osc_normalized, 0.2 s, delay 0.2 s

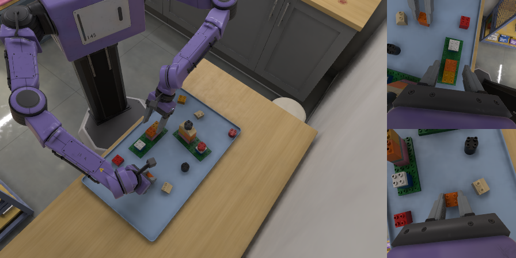R 624 -140 31, -11 51 -85, 98 21 0, 30. L 478 -28 90, 15 -48 -87, -96 -29 0, 56. Base. Camera 942 -298 1030, -34 36 -87, 59 80 10

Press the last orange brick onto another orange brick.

[-0.023, 0.016, 0.097, 0.000, 0.000, 0.000, 1.00, -0.101, 0.269, -0.007, 0.012, 0.004, 0.144, -0.20, 0.000, 0.000, 0.000]
